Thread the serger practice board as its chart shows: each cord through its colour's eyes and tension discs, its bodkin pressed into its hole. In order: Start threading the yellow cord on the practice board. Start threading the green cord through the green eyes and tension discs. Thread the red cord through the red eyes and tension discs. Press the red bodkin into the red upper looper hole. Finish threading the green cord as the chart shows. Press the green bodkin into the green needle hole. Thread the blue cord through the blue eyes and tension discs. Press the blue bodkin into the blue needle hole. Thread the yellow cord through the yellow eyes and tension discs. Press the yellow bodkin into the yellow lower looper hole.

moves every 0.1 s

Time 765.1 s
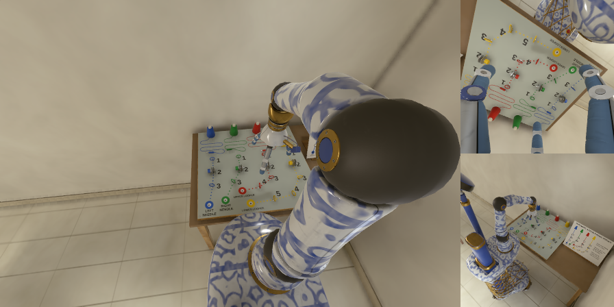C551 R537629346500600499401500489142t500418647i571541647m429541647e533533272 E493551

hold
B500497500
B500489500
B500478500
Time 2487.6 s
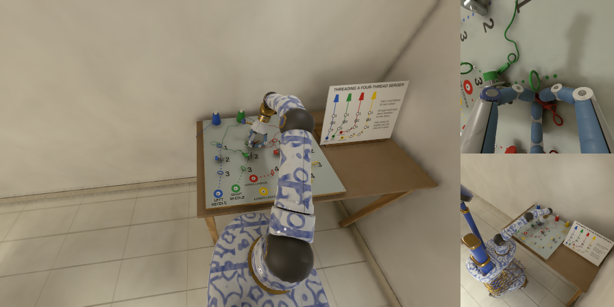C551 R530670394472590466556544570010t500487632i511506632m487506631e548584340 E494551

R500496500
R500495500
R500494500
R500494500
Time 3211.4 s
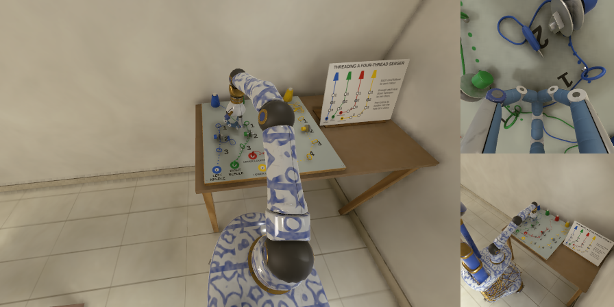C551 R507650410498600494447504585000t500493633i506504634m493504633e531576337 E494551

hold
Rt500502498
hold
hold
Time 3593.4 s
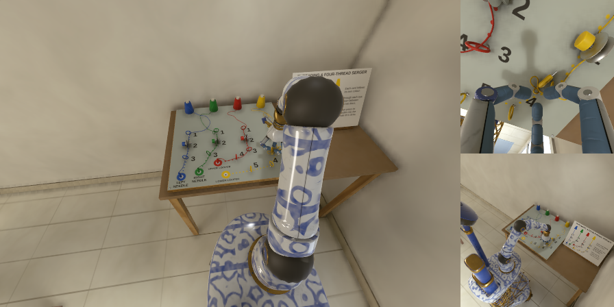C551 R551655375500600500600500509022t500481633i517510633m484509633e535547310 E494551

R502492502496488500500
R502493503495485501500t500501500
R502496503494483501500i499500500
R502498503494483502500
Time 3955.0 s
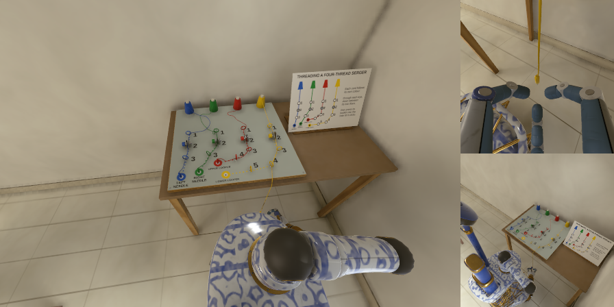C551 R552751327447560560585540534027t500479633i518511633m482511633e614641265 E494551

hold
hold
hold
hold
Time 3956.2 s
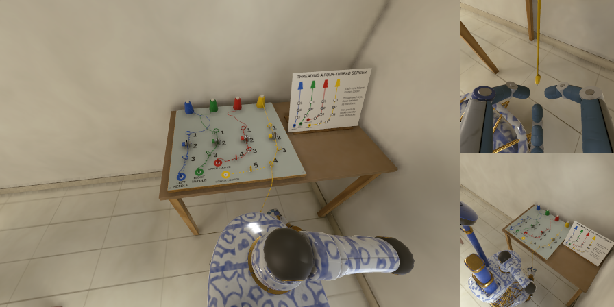C551 R552751327447560560585540534027t500479633i518511633m482511633e614641265 E494551

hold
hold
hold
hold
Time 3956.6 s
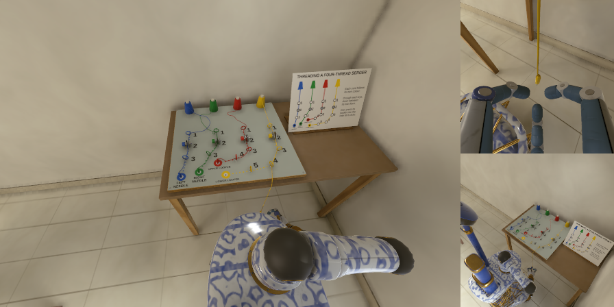C551 R552751327447560560585540534027t500479633i518511633m482511633e614641265 E494551

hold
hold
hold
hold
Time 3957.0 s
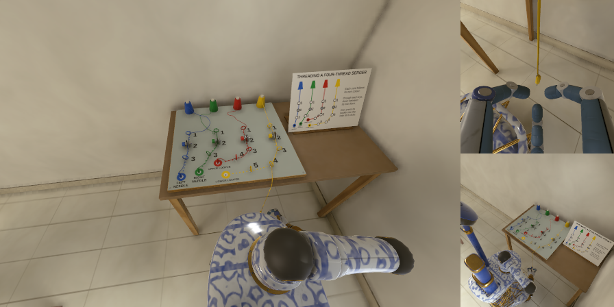C551 R552751327447560560585540534027t500479633i518511633m482511633e614641265 E494551

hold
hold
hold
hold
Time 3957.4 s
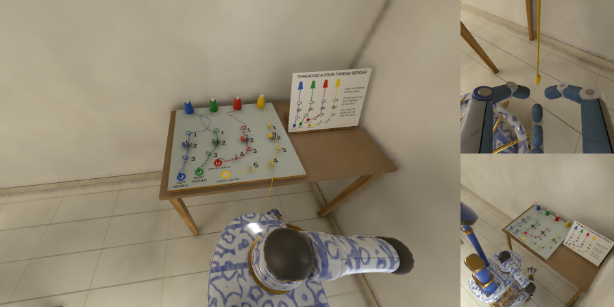C551 R552751327447560560585540534027t500479633i518511633m482511633e614641265 E494551

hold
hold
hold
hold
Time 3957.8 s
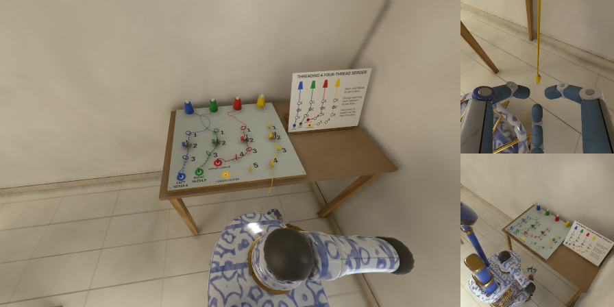C551 R552751327447560560585540534027t500479633i518511633m482511633e614641265 E494551

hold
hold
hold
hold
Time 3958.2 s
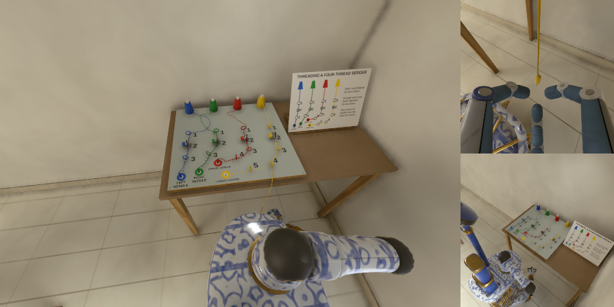C551 R552751327447560560585540534027t500479633i518511633m482511633e614641265 E494551

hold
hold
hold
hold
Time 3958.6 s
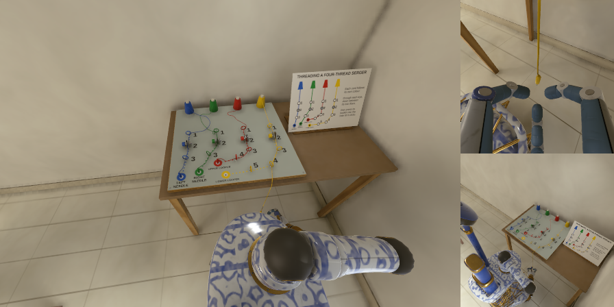C551 R552751327447560560585540534027t500479633i518511633m482511633e614641265 E494551

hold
R499502502
R497504504
R496505504
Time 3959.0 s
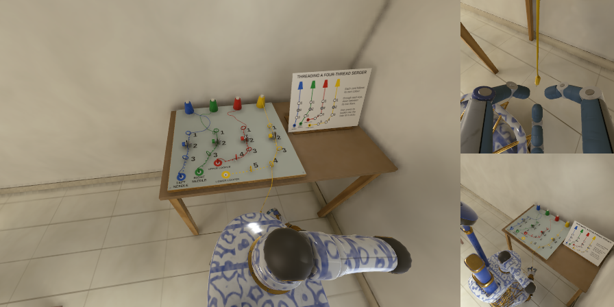C551 R551752328447560560585540535027t500479633i518511633m482511633e614642265 E494551

R495506504
R495506505
R496505505
R495505505
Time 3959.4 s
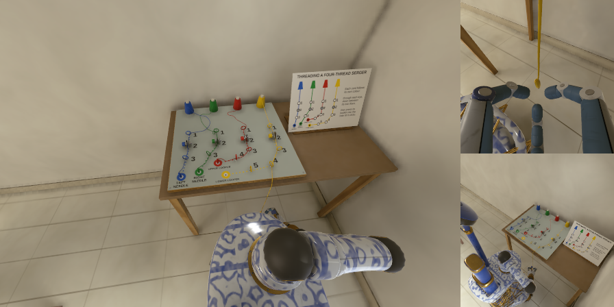C551 R549755330447560560585540535027t500479633i518511633m482511633e613646266 E494551

R495506505
R496506505
R496505505
R496504505
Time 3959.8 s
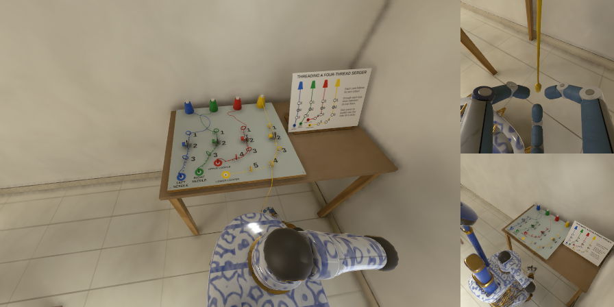C551 R547757332447560560585540535027t500479633i518511633m482511633e611649267 E494551

R496504505
R496504504
R497504504
R498503503
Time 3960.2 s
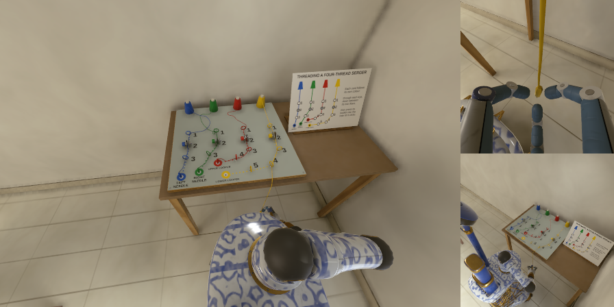C551 R546759334447560560585540535027t500479633i518511633m482511633e610652268 E494551

R498502502
R498502502
R498502502
hold
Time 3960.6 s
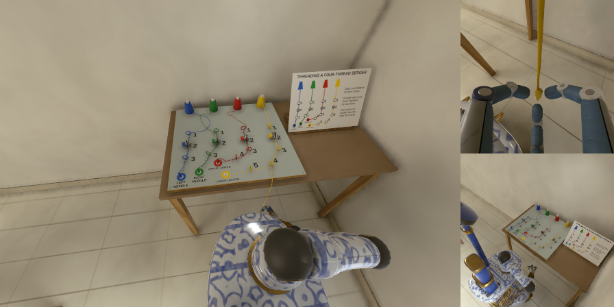C551 R545760335447560560585540535027t500479633i518511633m482511633e610653269 E494551

hold
hold
hold
hold
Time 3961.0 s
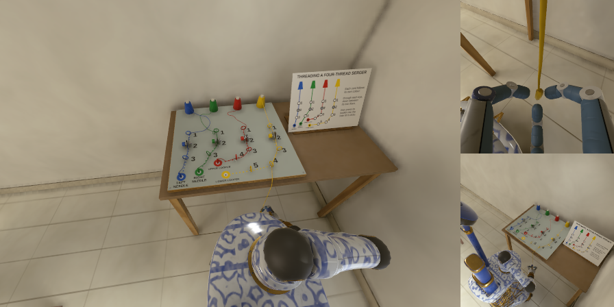C551 R545760335447560560585540535027t500479633i518511633m482511633e609653269 E494551

hold
hold
hold
hold
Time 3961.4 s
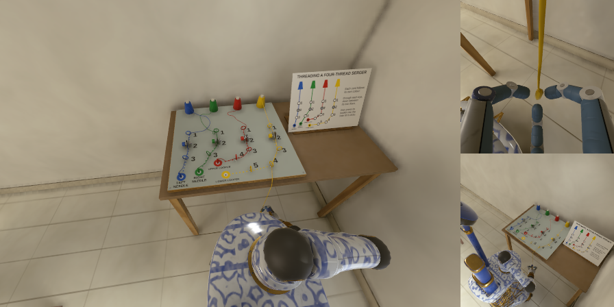C551 R545760335447560560585540535027t500479633i518511633m482511633e609653269 E494551

hold
hold
hold
hold
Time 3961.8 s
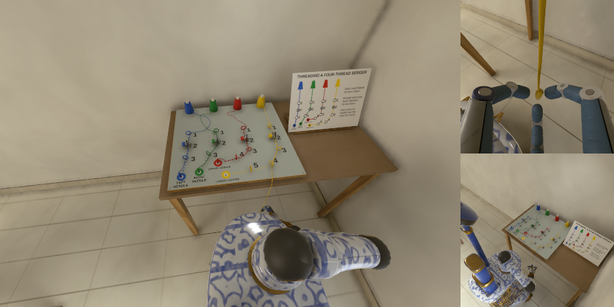C551 R545760335447560560585540535027t500479633i518511633m482511633e609653269 E494551

R500500501
R501500501
hold
hold
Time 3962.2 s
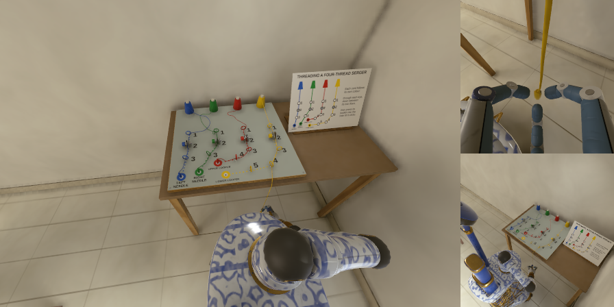C551 R545760335447560560585540535027t500479633i518511633m482511633e610653269 E494551

hold
hold
hold
hold
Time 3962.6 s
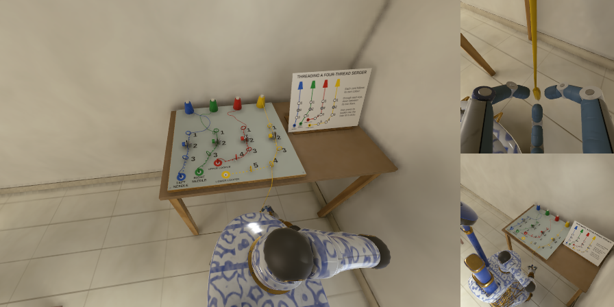C551 R545760335447560560585540535027t500479633i518511633m482511633e609653269 E494551

hold
hold
hold
hold
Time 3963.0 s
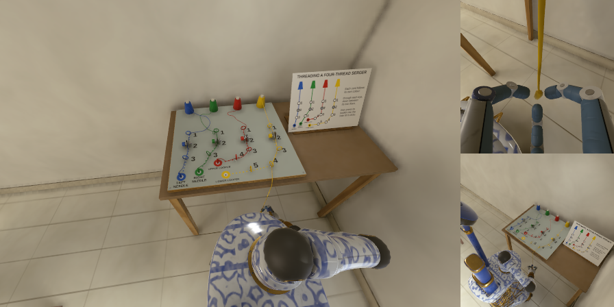C551 R545760335447560560585540535027t500479633i518511633m482511633e609653269 E494551

hold
hold
hold
hold
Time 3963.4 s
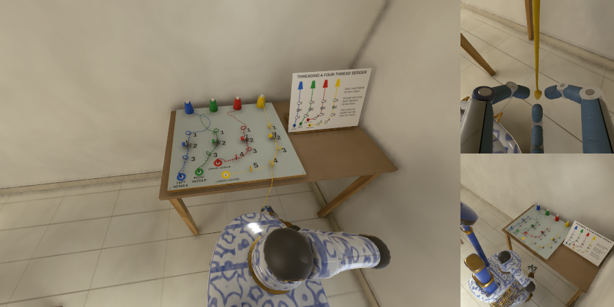C551 R545760335447560560585540535027t500479633i518511633m482511633e609653269 E494551

R499500500
hold
hold
hold
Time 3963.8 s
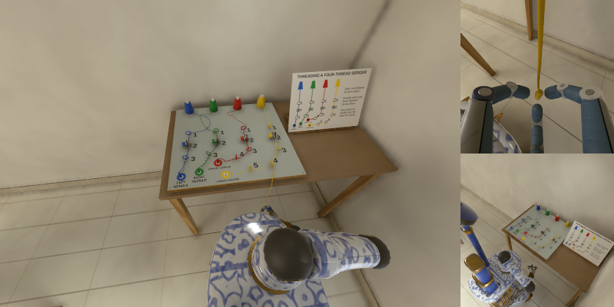C551 R545760335447560560585540535027t500479633i518511633m482511633e609653269 E494551

hold
hold
hold
hold
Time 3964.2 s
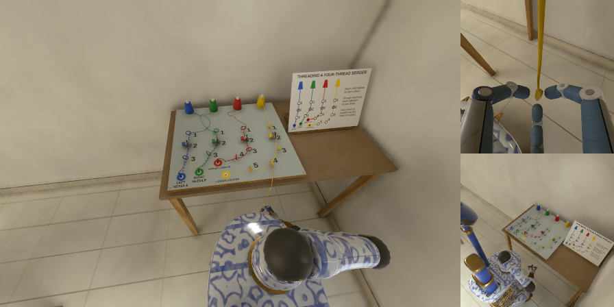C551 R545760335447560560585540535027t500479633i518511633m482511633e609653269 E494551

hold
hold
hold
hold
